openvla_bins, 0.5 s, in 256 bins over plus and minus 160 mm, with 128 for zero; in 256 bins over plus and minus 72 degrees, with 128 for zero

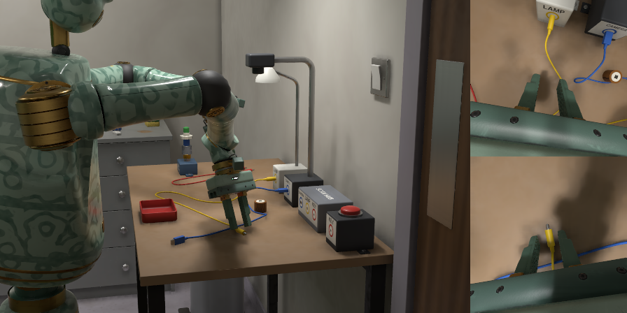R 12 161 1468, 24 96 -14, -82 12 -55, 30. L -8 0 1764, 37 88 28, 21 22 -95, 29. Base. Camera 503, -1 -98 -22

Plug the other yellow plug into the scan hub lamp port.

128 135 130 128 128 128 69 128 128 128 128 128 128 66 128 128 128
